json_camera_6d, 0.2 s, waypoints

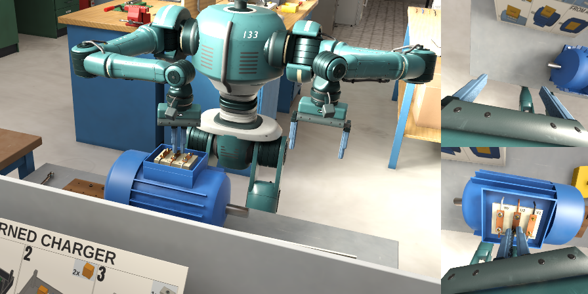R -112 3 1338, -5 90 43, -100 -2 -7, 9. L 237 3 1226, -6 90 44, -95 -19 26, 110. Base. Camera 850, 5 -90 -44
{"right": {"position": [-0.112, 0.003, 1.338], "rotation": [0.057, 0.438, -0.897, -0.997, -0.024, -0.074], "gripper": 0.009}, "left": {"position": [0.237, 0.003, 1.226], "rotation": [-0.313, 0.401, -0.861, -0.948, -0.190, 0.256], "gripper": 0.110}, "base": [0.000, 0.000, 0.000]}

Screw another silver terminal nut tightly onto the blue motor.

{"right": {"position": [-0.113, 0.003, 1.338], "rotation": [-0.434, 0.371, -0.821, -0.899, -0.234, 0.370], "gripper": 0.000}, "left": {"position": [0.237, 0.003, 1.225], "rotation": [-0.312, 0.398, -0.863, -0.948, -0.182, 0.259], "gripper": 0.110}, "base": [0.000, 0.000, 0.000]}
